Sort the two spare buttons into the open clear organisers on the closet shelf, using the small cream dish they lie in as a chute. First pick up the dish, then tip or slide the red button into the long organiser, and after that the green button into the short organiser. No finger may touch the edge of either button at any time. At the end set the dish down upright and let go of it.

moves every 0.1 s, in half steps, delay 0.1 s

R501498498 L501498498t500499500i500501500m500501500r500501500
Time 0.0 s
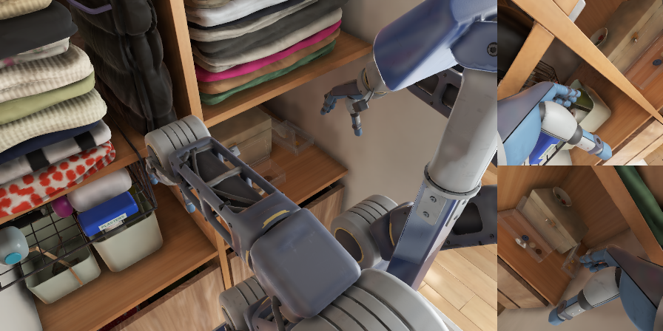C545 R544630413500600500442500581081t513490603i518589604m503590605r489590602e584585316 L459630365500600500558500418080t513510603i518411604m503411605r489410602e519582276

R500492496500498500500 L509496496502500501500t500489501i500512501m500512500r500512500
R502480492503494499500 L524492491502498504500t500488501i500514501r500512500
R503462488504486498500 L549482485506496506500t500486500i500513500m500512500r500511500
R502444480506480497500 L573472478509496508500t500488500i500511500m500512500r500512500
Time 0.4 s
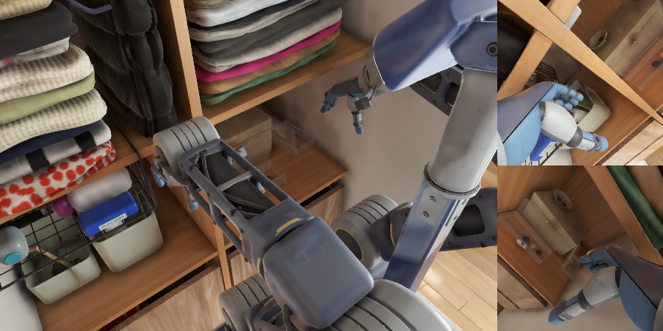C545 R544626411501600501438499578081t513490603i518589604m503590605r489590602e586586315 L465628363497600502559503419061t513498604i518425605m503423605r489422602e524586272

R502438478506478497500 L580472475511496509500t500487500i500512500m500512500r500512500
R502442478506480497500 L574474476509496508500t500487500i500512500m500512500r500512500
R502458485504486498500 L554482483506498506500t500488500i500511500m500512500r500512500
R501476491501492498500 L529490489t500496500i500502500m500501500r500507500
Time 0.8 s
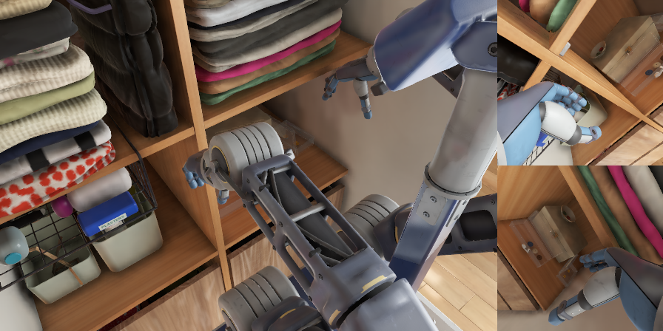C545 R544614407503600506427498569081t513490603i518589604m503590605r489590602e590589315 L480623359491599509561513421031t513483604i518440605m503438605r489437602e535598263

R499490497 L512494495t501485497i500509498m500504499r500505500
L504498498500500500500t500498499i500503499
Lt501487497i500509498m500507499
Lt499504501i500498501m500503500
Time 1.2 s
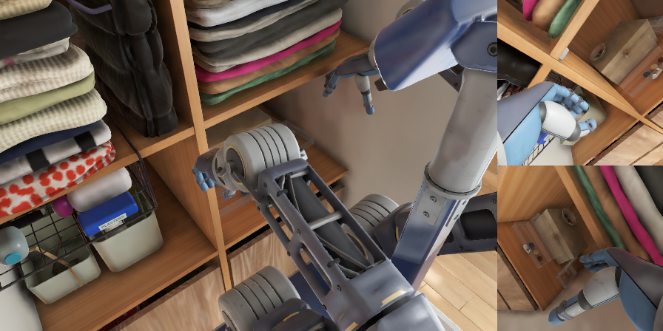C545 R544613407503600506426498568081t513490603i518589604m503590605r489590602e590588316 L481623358491599509561513422017t513474603i518446604m503442605r490442602e536599263

Lt500494499i500503500m500501500
R501502498 L500500500t499507502i500496501m500499501
R501508498e501510498 L500506500e500508500
R501514498e500518500 L501516498e500518500
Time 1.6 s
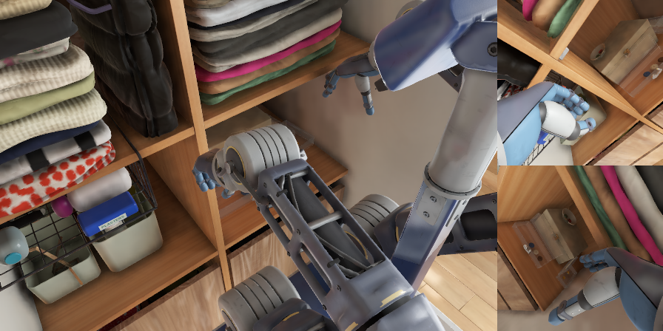C545 R544614407503600506426498568081t513490603i518589604m503590605r489590602e591589316 L481623358491599509561513421020t512476604i518445605m503443605r490442602e536600263

R501522498e500526500 L501524498e500526500
R500530500e500534500 L500530500e500532500
R500540500e500540500 L500538500e500540500
R500546500e501544498 L501546498e501544498
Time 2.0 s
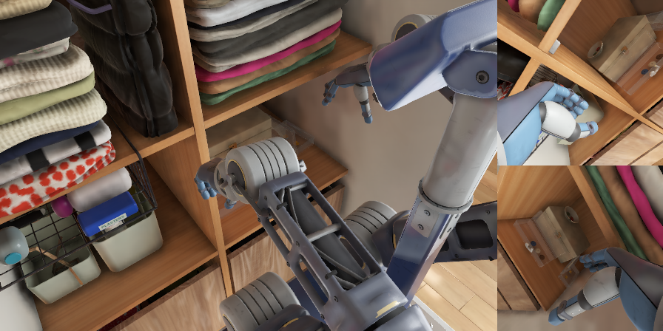C545 R544621407503600506426498568081t513490603i518589604m503590605r489590602e591596316 L481630358491599509561513421023t512478605i518443605m503443605r490442602e536607263

R501550498e502544497 L499552497e501544498
R501548498e502544497 L500548500e501542498
R501542498e501542498 L500540500e500542500
R501542498e500542500 L501542498e500542500
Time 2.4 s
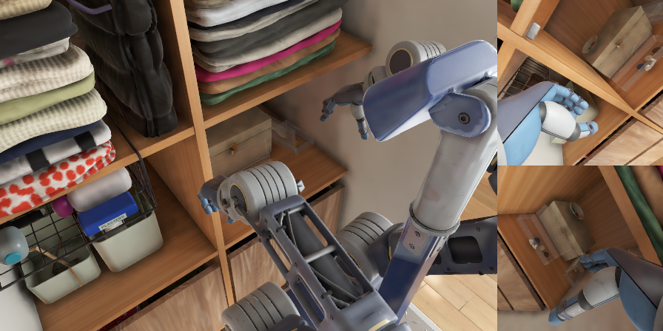C545 R544632407503600506426498568081t513490603i518589604m503590605r489590602e591606315 L481641358491599509561513421023t512478605i518443605m503443605r490442602e536616262

R500540500e500542500 L501540498e500542500
R500540500e500542500 L500538500e500542500
R499540497e500542500 L500540500e500542500
R499542497e501542498 L501542498e500542500
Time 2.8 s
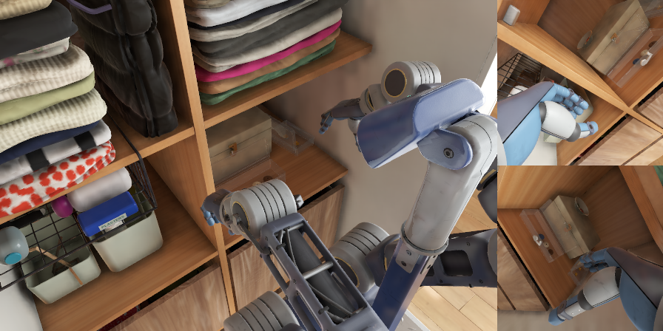C545 R544641407503600506426498568081t513490603i518589604m503590605r489590602e591615315 L481650358491599509561513421023t512478605i518443605m503443605r490442602e536626262

R501540498e500542500 L501540498e500542500
R500542500e500542500 L500542500e500542500
R500540500e500542500 L500540500e500542500
R501542498e500542500 L501542498e500542500
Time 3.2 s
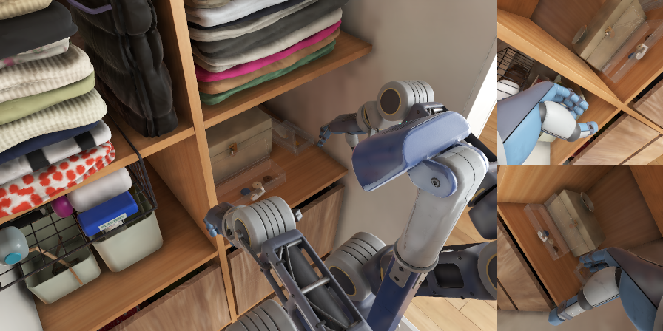C545 R544650407503600506426498568081t513490603i518589604m503590605r489590602e591624315 L481660358491599509561513421023t512478605i518443605m503443605r490442602e536635262

R501540498e500542500 L501540498e500542500
R500540500e500542500 L501540498e500542500
R500538500e500542500 L500540500e500542500
R501540498e500542500 L500540500e500542500
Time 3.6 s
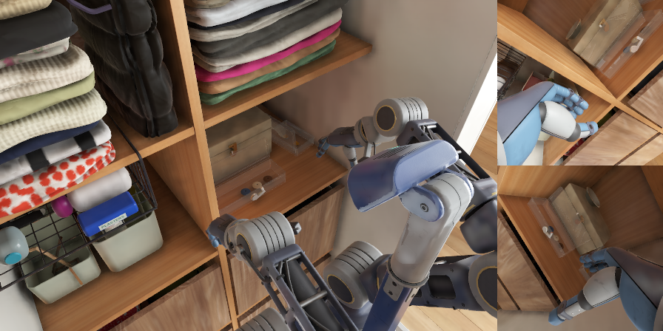C545 R544659407503600506426498568081t513490603i518589604m503590605r489590602e591633315 L481669358491599509561513421023t512478605i518443605m503443605r490442602e536644262

R501542498e501542498 L498542499e500542500
R501542498e501542498 L499542497e500542500
R500542500e500542500 L501540498e500542500
R500540500e500542500 L501538498e500542500
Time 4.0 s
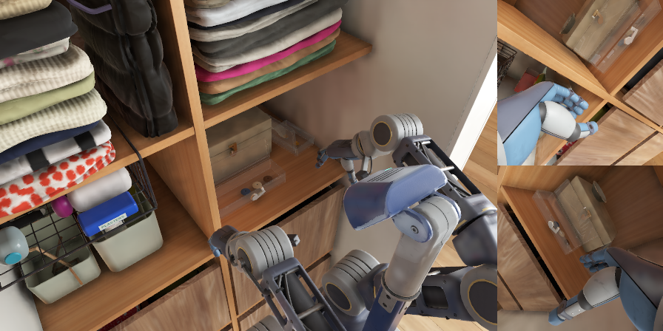C545 R544669407503600506426498568081t513490603i518589604m503590605r489590602e591643315 L481678358491599509561513421023t512478605i518443605m503443605r490442602e536653262

R500540500e500542500 L500540500e500542500
R501540498e500542500 L500542500e500542500
R501542498e501542498 L500542500e500542500
R501540498e500542500 L501540498e500542500
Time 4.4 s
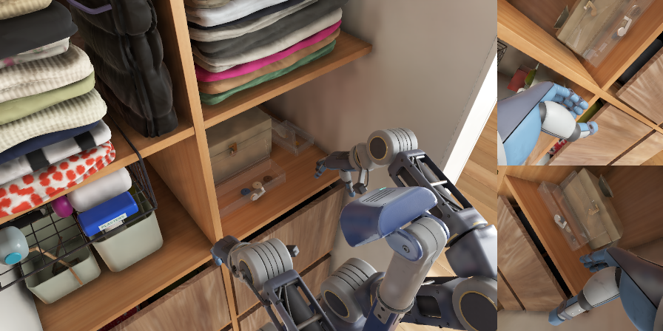C545 R544678407503600506426498568081t513490603i518589604m503590605r489590602e591652315 L481687358491599509561513421023t512479605i518443605m503443605r490442602e536663262

R500540500e500542500 L501540498e500542500
R500538500e500542500 L500538500e500542500
R500532500e499540502 L500532500e499540502
R501524498e497534501 L501524498e499534502
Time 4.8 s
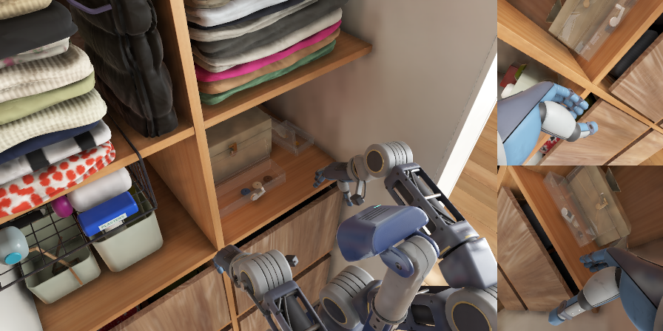C545 R544686407503600506426498568081t513490603i518589604m503590605r489590602e591661316 L481695358491599509561513421023t512478605i518443605m503443605r490442602e536672263

R501516498e498522499 L501518498e500522500
R500508500e500510500 L500510500e500510500
L500504500e500502500
hold
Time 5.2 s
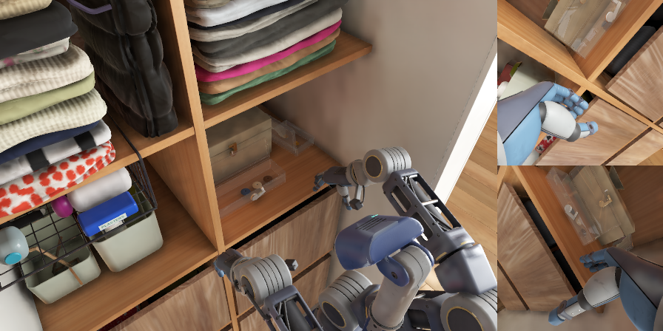C545 R544688407503600506426498568081t513490603i518589604m503590605r489590602e591664316 L481698358491599509561513421023t512478605i518443605m503443605r490442602e536675263

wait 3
Rt504502501i500502499
Rt528520501i501511495m500507499r500503499
Rt548546491i503519490m500518495r499510496
Rt544567474i504528480m500527490r497520490
